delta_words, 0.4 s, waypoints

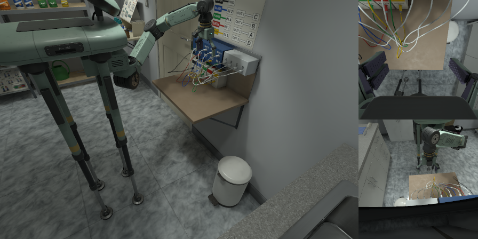R 169 373 1087, 14 99 9, 52 0 -86, 120. Base. Camera 1495, 2 63 78, 100 -2 0

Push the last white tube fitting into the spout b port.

done
